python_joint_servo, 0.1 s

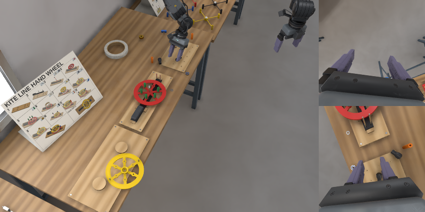R joints 11 63 -100 94 15 -51 -39, 141 -450 895, 23 -35 -91, -84 -55 0, 45. L joints 16 -10 -31 84 0 -103 32, 462 -18 1117, 0 0 -100, 0 100 0, 94. Torso joints 742. Base. Camera 1260 -938 2097, -55 20 -81, 34 94 0
right.servo_j([0.198, 1.108, -1.739, 1.649, 0.254, -0.892, -0.682])
right.gripper.move(0.045)
left.servo_j([0.283, -0.173, -0.535, 1.469, 0.003, -1.800, 0.557])
left.gripper.move(0.094)
torso.move(0.742)
base.move(0.000, 0.000, 0.000)

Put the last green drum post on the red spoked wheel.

right.servo_j([0.190, 1.102, -1.826, 1.670, 0.326, -0.793, -0.845])
